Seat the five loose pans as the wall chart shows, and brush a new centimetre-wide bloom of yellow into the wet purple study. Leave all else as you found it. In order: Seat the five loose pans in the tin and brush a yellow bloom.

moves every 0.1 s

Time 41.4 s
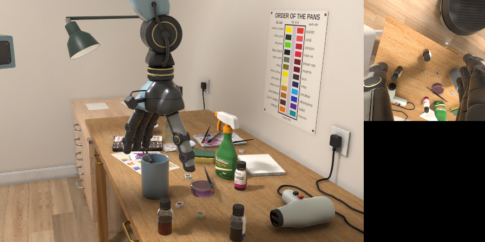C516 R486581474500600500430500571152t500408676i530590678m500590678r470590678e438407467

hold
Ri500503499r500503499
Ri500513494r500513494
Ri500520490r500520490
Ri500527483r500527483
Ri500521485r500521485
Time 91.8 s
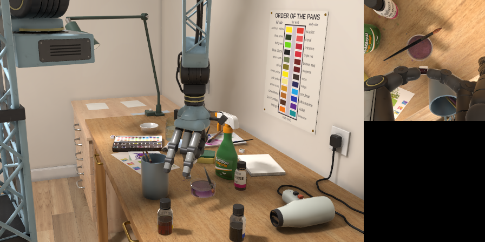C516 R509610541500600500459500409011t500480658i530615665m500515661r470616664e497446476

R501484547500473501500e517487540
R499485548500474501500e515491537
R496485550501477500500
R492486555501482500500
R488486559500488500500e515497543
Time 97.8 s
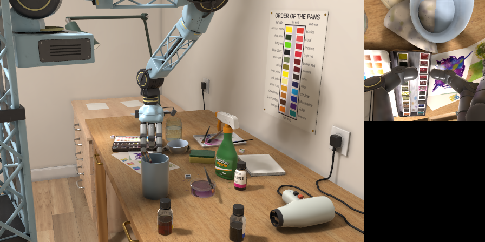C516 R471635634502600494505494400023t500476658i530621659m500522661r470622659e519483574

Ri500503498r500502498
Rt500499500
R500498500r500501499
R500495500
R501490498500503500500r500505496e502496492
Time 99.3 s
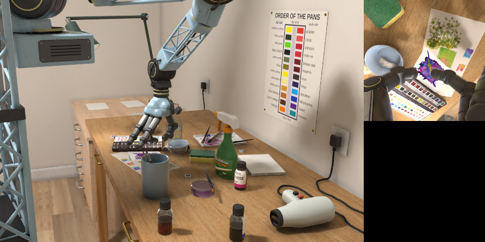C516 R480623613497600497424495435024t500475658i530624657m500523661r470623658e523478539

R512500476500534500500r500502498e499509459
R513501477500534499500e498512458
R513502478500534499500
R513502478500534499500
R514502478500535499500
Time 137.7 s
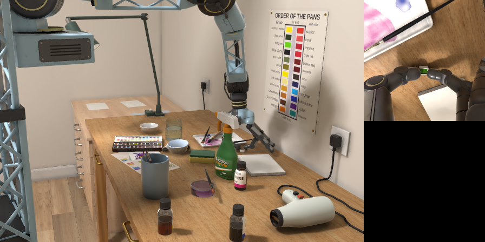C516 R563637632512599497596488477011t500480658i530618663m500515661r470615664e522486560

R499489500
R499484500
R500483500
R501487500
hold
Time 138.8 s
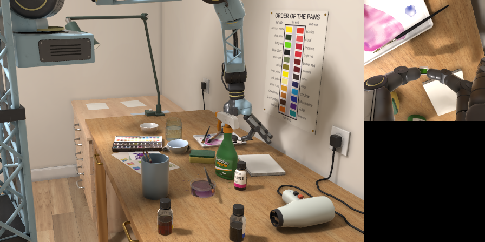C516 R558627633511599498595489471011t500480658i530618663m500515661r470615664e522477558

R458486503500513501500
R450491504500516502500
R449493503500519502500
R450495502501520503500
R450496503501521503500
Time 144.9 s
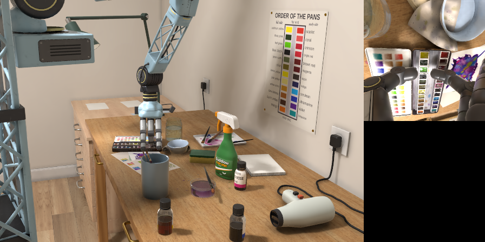C516 R469634643502599488506488401025t500474657i530621660m500523661r470617664e506469600

R500499500
R500497500i500502498
R502491496t500499501i500502498r500505496
R505484490t500503500i500503497r500503497
R510479478500499500500t500505500r500505496
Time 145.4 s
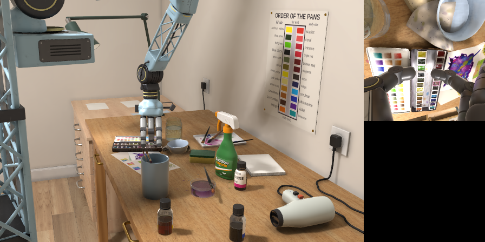C516 R470631642502599488506488401029t500471658i530622659m500523661r470622659e507466598

R516479464499496500500
R520482455497492500500r500502498
R520486453494487499500e506479476
R519490454492482499500
R518493455491480498500
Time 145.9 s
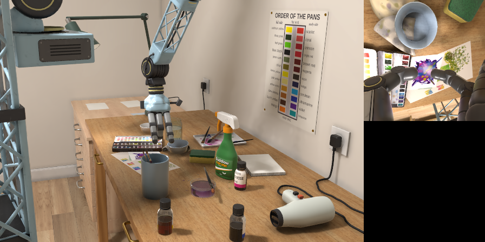C516 R479622621505598482523482405025t500475658i530622659m500523661r470625657e509454586

R516495457491478497500
R515496459491478496500
R514498460491477495500
R513499460491477494500
R513500459492476493500e497502507
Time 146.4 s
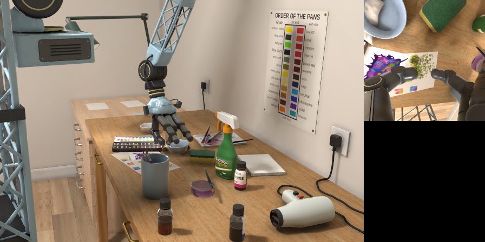C516 R486621599520594473556466424025t500475658i530622659m500523661r470625657e507449588

R512502459492476492500
R511504458493476492500
R510505459494476492500
R511506458495477491500
R514508458495477491500e511530496
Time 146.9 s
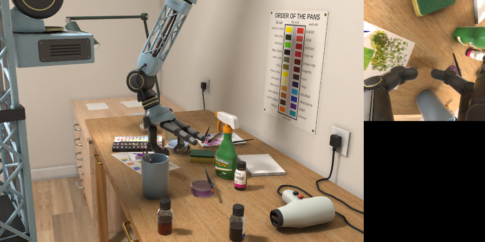C516 R493622578543587476576451458025t500475658i530622659m500523661r470625657e508455589

R519505460496478491500
R527499463497479491500
R532493466499481491500
R536492467499484492500
R531496470500489494500
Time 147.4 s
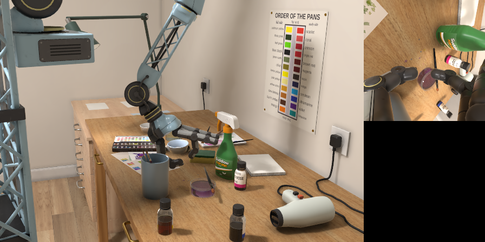C516 R506621560560579490579439488025t500475658i530622659m500523661r470625657e514462581

R524502477500494497500
R514505486
R507503494
hold
hold
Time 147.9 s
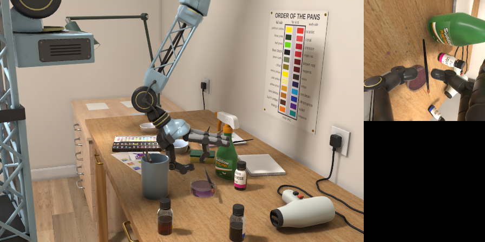C516 R513622554562578493577437492025t500475658i530622659m500523661r470625657e516463575

hold
R506505500500499500500
R512509500500497500500
R516513499500497500500
R515514499500497500500
R513513500
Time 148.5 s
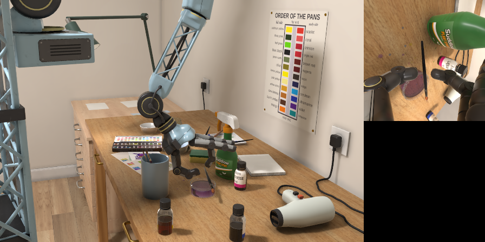C516 R519627553563578496578437495025t500475658i530622659m500523661r470625657e517466574

R510510500
R506506500
hold
R500500500
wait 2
Rt500503500i500503497m500496500
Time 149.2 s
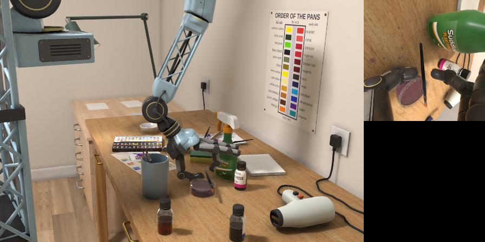C516 R521630553563578496578437496024t500475658i530622659m500523661r470625657e517468573

Rt500504500m500494500
Rt500504499
Rt500504499i500503497m500494499
Rt500504499m500494499
Rm500495500
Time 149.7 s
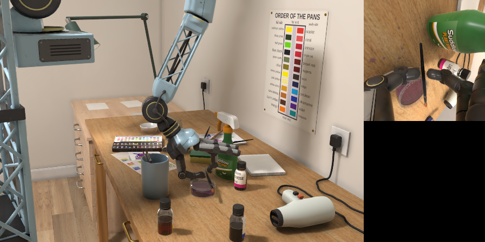C516 R521630553563578496578437496010t500481658i530621660m500514660r470625657e517468573

Rt500504500m500495500
Rt500504500m500495500
Rt500504500m500495500
Rt500504500m500496500
Rt500501500m500499500
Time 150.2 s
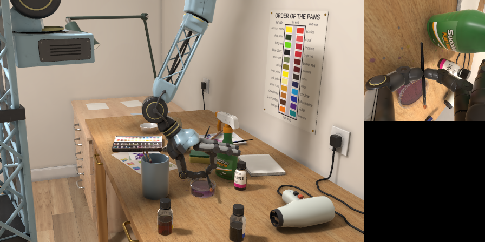C516 R521630553563578496578437496001t500485659i530621660m500509661r470625657e517468573

Rt500501499i500503497m500497498r500498502
Rt500502498i500499501m500495497r500493506
Ri500496503r500493506
Rt500503498i500495504m500495497r500492506
Ri500495504r500492506
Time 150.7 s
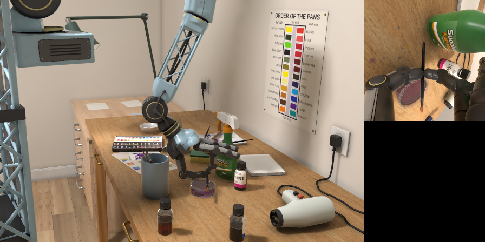C516 R521630553563578496578437496000t500485658i530616664m500508660r470616664e517468573

Ri500494504r500492506
Ri500497502r500492505
Ri500498501r500493505
Ri500496502r500494504
R499498500
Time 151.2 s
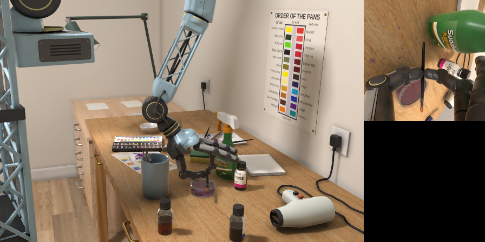C516 R521630553563578496578437496000t500485658i530609669m500508660r470606671e517468573

R497496500i500495503r500498501
R494493500i500494503
R491490500
R489487501r500499500
R488485501
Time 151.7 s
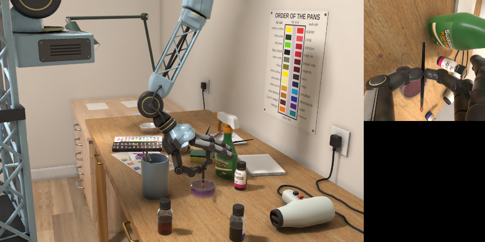C516 R517625554563578496578437496000t500485658i530602672m500508660r470603672e517465574

R492489501
hold
hold
hold
hold
R504488497501501500500
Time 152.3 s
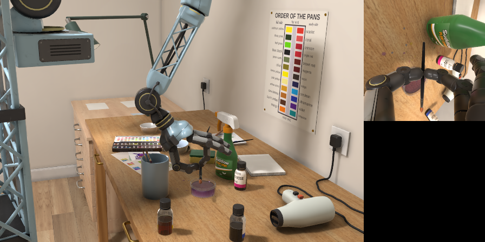C516 R516623554563578496578437496000t500485658i530602672m500508660r470603672e516463574

R509475494503502501500
R517462489504504502500e486448493
R522456486505505503500e477439505
R529452487507506504500e468434514
R531449487508508505500e463435514
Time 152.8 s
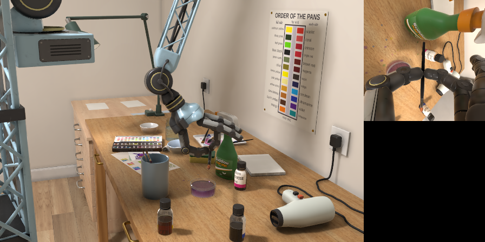C516 R525605549560580498579441485000t500485658i530602672m500508660r470603672e508439574

R532448489509509505500e460438512
R532446494509509504500e459441509
R529446505509509504500e457445506
R526447515510509504500e456448503
R517453529511509504500e459454498
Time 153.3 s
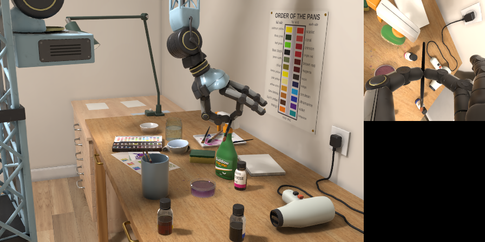C516 R539579548554584504579451463000t500485658i530602672m500508660r470603672e487410577

R508461541512510503500
R499471550512510502500
R493481554513509502500
R488489556513508502500
R485493557513508501500
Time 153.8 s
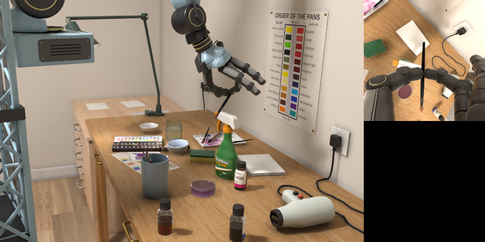C516 R539565573552584513573465441000t500485658i530602672m500508660r470603672e473396575

R481497557513508500500e487498518
R479500556514508499500e490502522
R479503555514507499500
R479504554513507498500
R478506555512507497500
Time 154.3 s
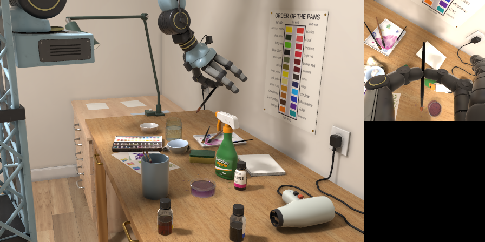C516 R530565601556579524563479425000t500485658i530602672m500508660r470603672e468397586

R476508556512507497500
R477509556512507496500e492519539
R477510555512506496500e490521543
R476511556511505495500e487523544
R477512557510505495500
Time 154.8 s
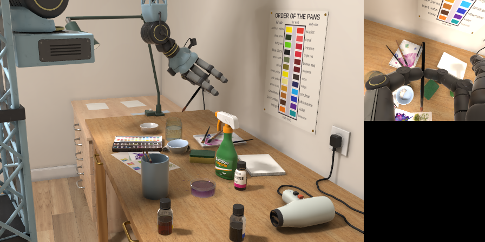C516 R519569630564570532552491415000t500485658i530602672m500508660r470603672e463406606

R477513557509505495500
R478513558508505495500
R478514559507505494500
R480515560506504494500e476530543
R485516559505503495500e477530538
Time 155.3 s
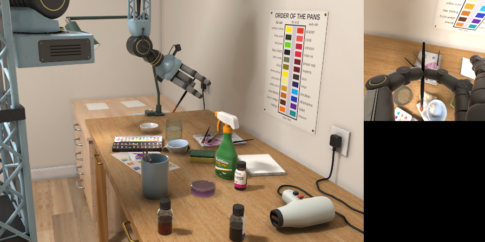C516 R509576659573559535544498410000t500485658i530602672m500508660r470603672e454420627

R492516558504502497500e482528531
R502515544503501498500
R512514525
R512510508
R508504501
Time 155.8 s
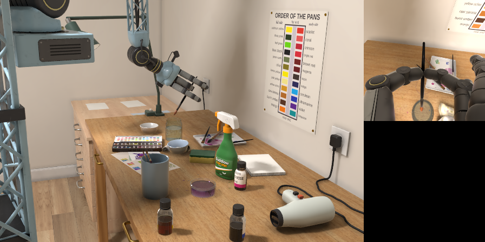C516 R511584678576555535542500409000t500485658i530602672m500508660r470603672e451431637

R501500500
hold
hold
R499508497
R497517495
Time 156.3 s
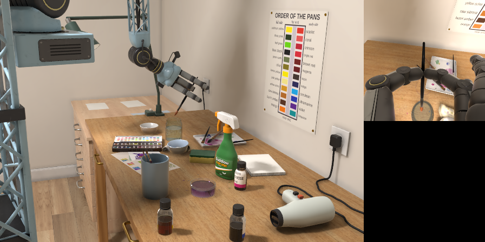C516 R511584678576555536543500410000t500485658i530602672m500508660r470603672e452432637

R495525494
R494526495
R493526495
R492526495
R492524496
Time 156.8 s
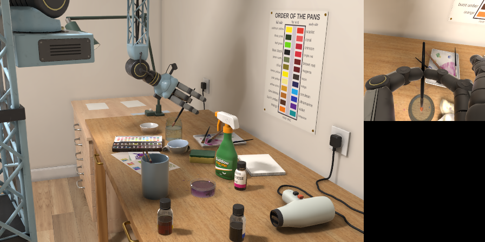C516 R508597675576555535543500410000t500485658i530602672m500508660r470603672e454444642

R493519497e497519509
R496511497e498510505
R499504497
R500500499
R499500502
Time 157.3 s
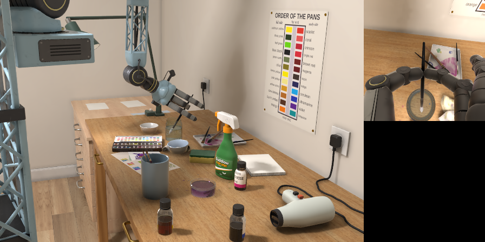C516 R506603674576555536543500410000t500485658i530602672m500508660r470603672e454449644

R499500502
R501500498
R501500498
R499499502
R498498503
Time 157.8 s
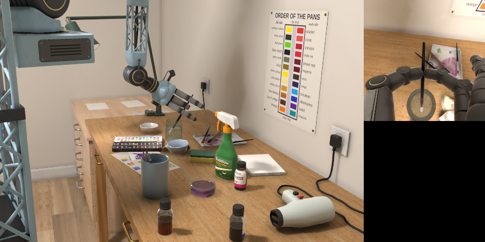C516 R506603675576555536543500410000t500485658i530602672m500508660r470603672e454449644

R500496500
R504490499
R506483501
R508473504
R509467504
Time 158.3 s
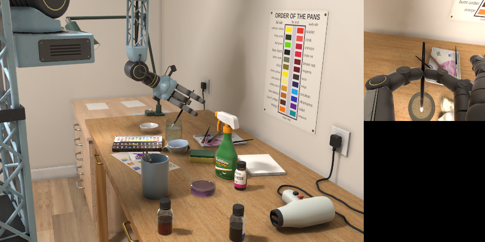C516 R508596675575555536543500410000t500485658i530602672m500508660r470603672e454443642

R511463505e493466486
R509466503
R502476496
R493488485500499500500
R484499474500497500500
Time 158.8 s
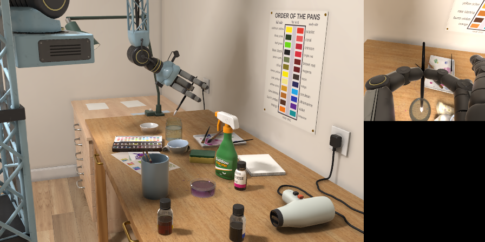C516 R509583674575555536543500410000t500485658i530602672m500508660r470603672e452429636

R479506467500494500500
R476520466500492500500
R477533470500491500500
R479541476500492500500e513544517
R482540481500494500500e510544517
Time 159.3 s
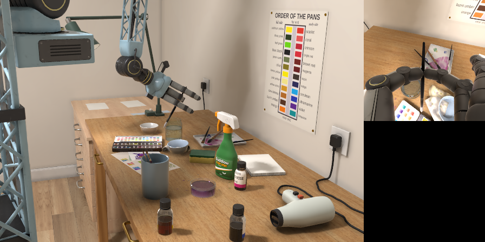C516 R498593660570556545554500416000t500485658i530602672m500508660r470603672e457440638

R487532485500496500500e507537513
R492524491e506527508
R497513496500499501500e502514504
Re501505501
hold
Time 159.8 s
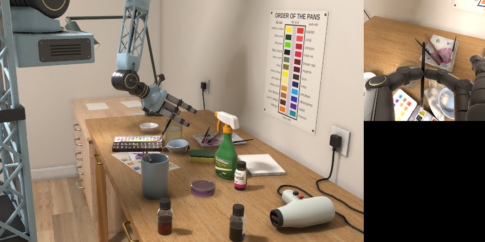C516 R494604656568556548557500418000t500485658i530602672m500508660r470603672e459452642

hold
hold
R501503500
R501506499
R501508498
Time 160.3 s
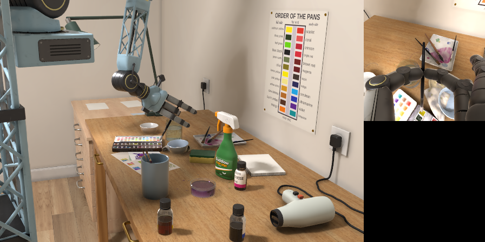C516 R494605656568556548557500418000t500485658i530602672m500508660r470603672e460453642

R501507499
R501505499
R501503500
R500502498
R500502498
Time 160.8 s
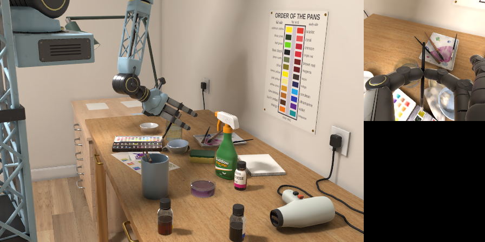C516 R495607655568556548557500418000t500485658i530602672m500508660r470603672e461455643

R499501500
R499500503
R499500501
R501500497
R500500498
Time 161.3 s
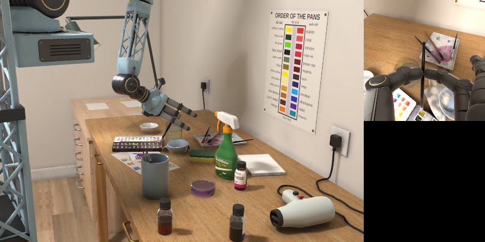C516 R495608655568556548557500418000t500485658i530602672m500508660r470603672e461456643

R499500501
R499500501
R502500498
R501500499
R499500502
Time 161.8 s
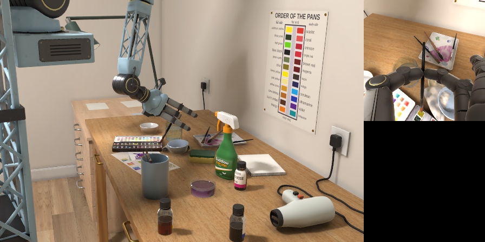C516 R495608655568556548557500418000t500485658i530602672m500508660r470603672e461456643

R498500501
R501500498
R501500498
R499500502
R499499501
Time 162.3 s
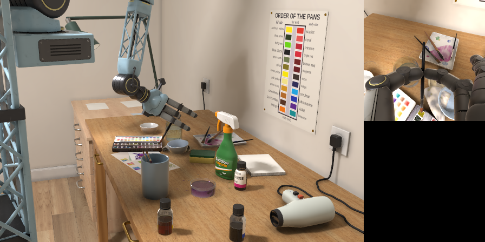C516 R495608655568556548557500418000t500485658i530602672m500508660r470603672e461456643

R501499498
R501500498
R499500502
R499500502
R501500498
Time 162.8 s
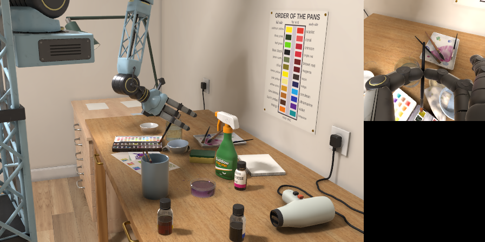C516 R494608656568556548557500418000t500485658i530602672m500508660r470603672e461456643

R501500498
R499500501
R499500501
R501500498
R501499499
